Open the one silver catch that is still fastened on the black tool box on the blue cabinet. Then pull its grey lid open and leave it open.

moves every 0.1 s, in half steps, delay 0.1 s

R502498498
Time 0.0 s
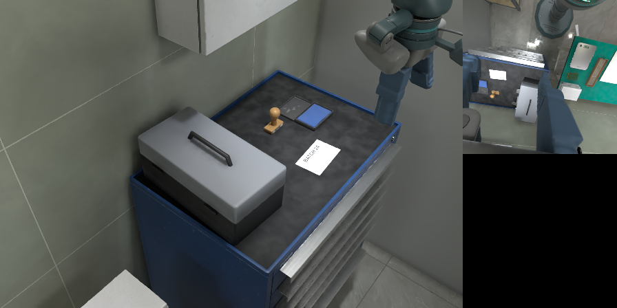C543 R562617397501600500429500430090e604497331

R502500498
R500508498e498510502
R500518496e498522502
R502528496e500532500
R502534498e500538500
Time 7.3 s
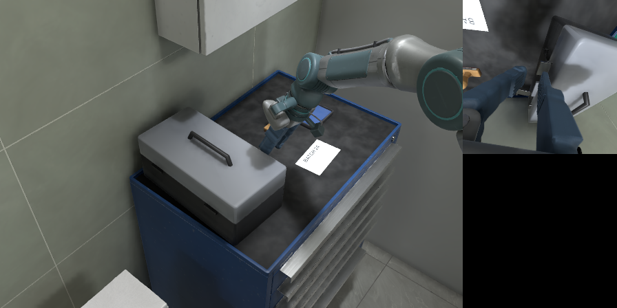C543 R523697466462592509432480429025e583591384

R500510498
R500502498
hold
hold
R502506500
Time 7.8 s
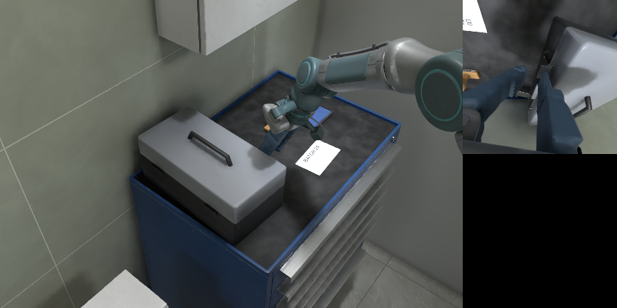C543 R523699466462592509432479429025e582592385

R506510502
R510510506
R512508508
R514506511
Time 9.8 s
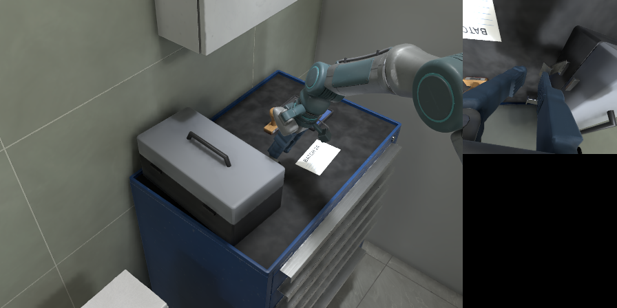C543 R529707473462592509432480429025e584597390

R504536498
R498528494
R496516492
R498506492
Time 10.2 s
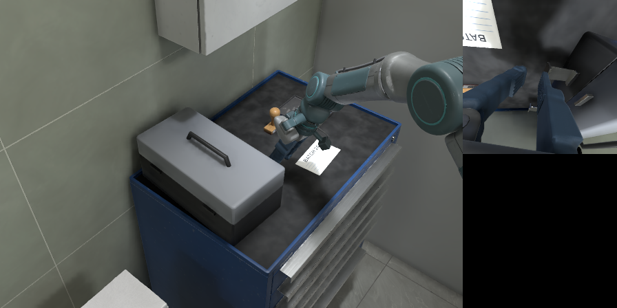C543 R530714474462592510432480429025e584601393

hold
R498498494
hold
R498496494
R500486496
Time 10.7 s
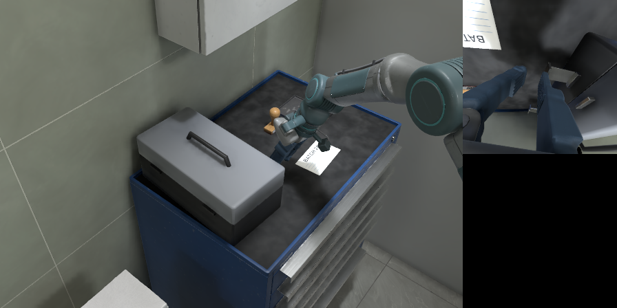C543 R530715474462592510432480429025e584602393

R500474496
R496454492
R490438488498500502500
R483424481
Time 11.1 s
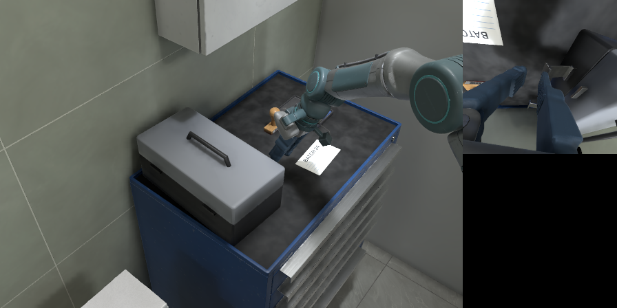C543 R530708473462592509432479429025e584599392

R479422481
R471420477498502502500
R461420473
R445428468498500504500
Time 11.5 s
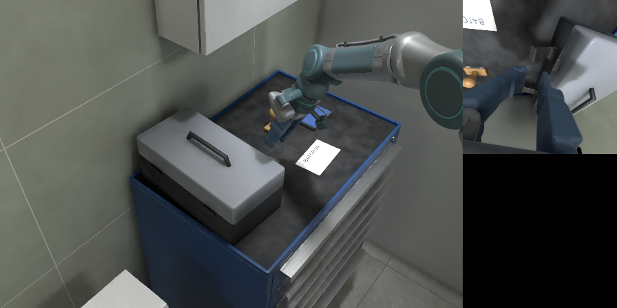C543 R524692469461592508432478430025e584592386

R431440463498500504500
R415458459496502504500
R409474459496502504500
R413488461
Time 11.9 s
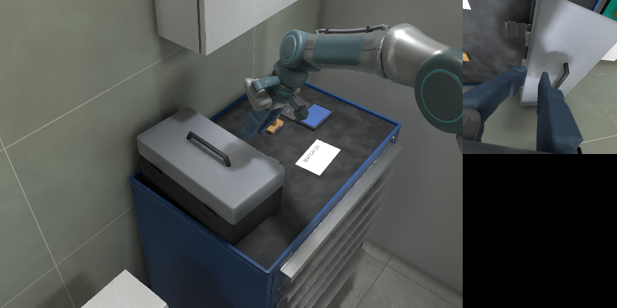C543 R508681461459591507432475432025e580588379

R427494467498500504500
R449496476
R471496485
R486496491498500502500
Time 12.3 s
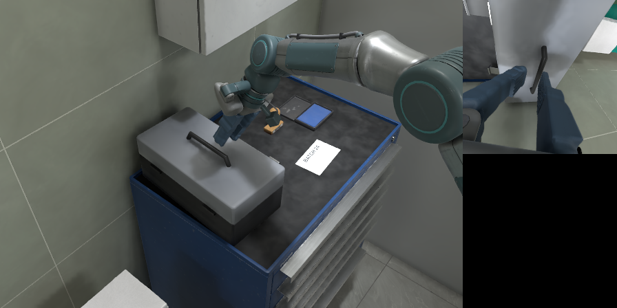C543 R494680456458591506432473432025e573590377

hold
hold
hold
hold
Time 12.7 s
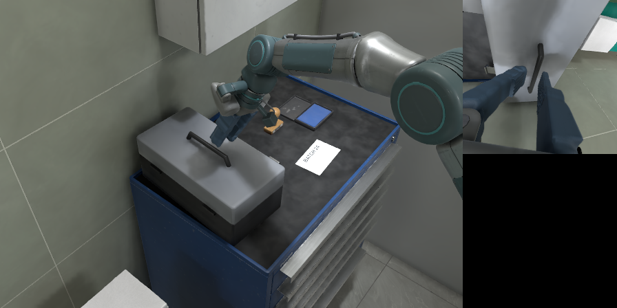C543 R493680455457590505432472432025e572590377

hold
hold
R502498498
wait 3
R500508496502500500500
R498520494504498500500
R494530492
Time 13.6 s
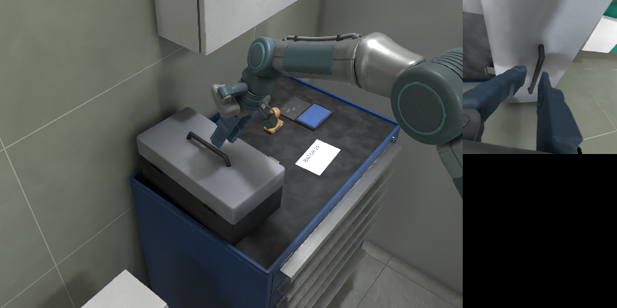C543 R493682455457590506432472432025e572590377

R494536492
R496534492
R498524494
R500514496
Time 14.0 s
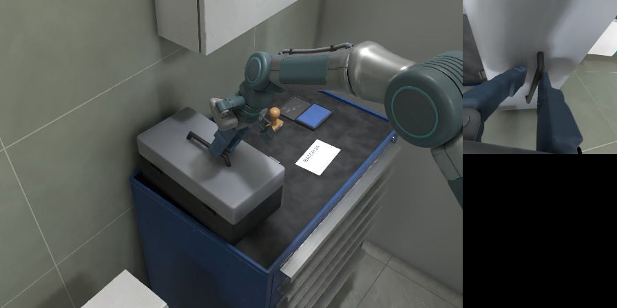C543 R492689454457590506433473431025e570592378

hold
hold
R502498498500500500475
hold
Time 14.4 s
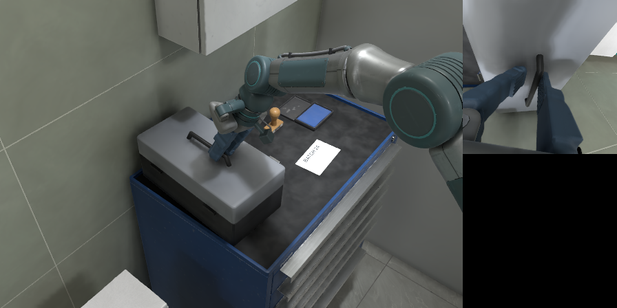C543 R492690454457590506433473431025e570593378

hold
hold
hold
hold
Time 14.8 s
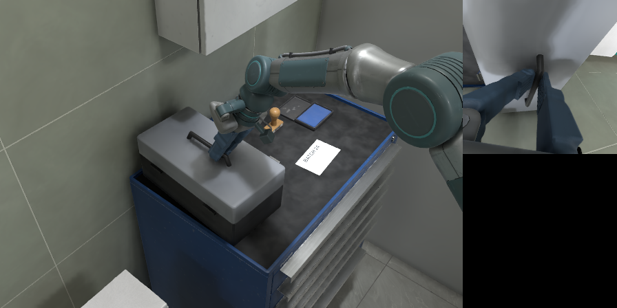C543 R492690454457590506433472431011e570593379

R500494496504500494500
R498490494508500490500
R491482486515502483500
R487474482521502477500
R481472477525500473500
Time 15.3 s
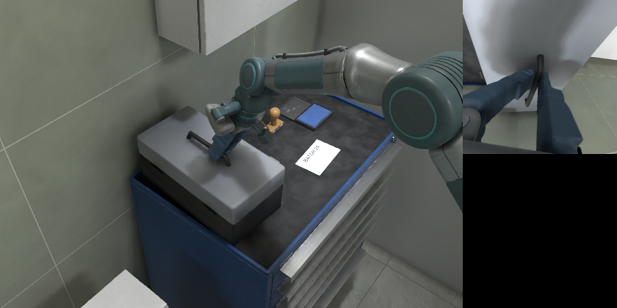C543 R492690453463592511431481430011e569591376

R479474475525500475500
R479476473525500475500
R477478473525500475500
R477482471525500475500
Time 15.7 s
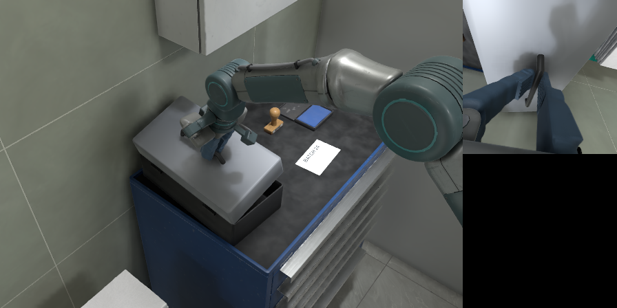C543 R488685449482594530430510429011e562588367

R477484471525500475500
R475488471525502477500
R475492471525502477500
R475494471525502477500
